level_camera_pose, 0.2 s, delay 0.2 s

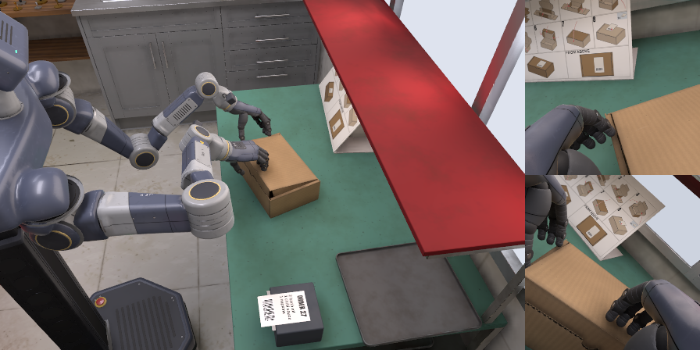R -49 863 876, 19 98 10, 87 -22 44, 46, tips 16 18 124, 22 78 126, 4 80 125, -13 77 122, -27 77 110. L -35 884 1040, 20 91 -36, -86 -1 -50, 79, tips 15 1 125, 21 -93 125, 4 -93 125, -13 -93 122, -27 -95 107. Base. Camera 982, -1 72 70, 100 1 0
R488716469519598510587478544046t500500500i500500500m500500500r500500500l500500500 L491721510520591464414499450079t500500500i500500500m500500500r500500500l500500500 B500500500

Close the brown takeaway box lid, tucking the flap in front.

R487722469510599505589489545042t499501500i500499500m500495500r500501500 L491723510521591465414500449064t498494500
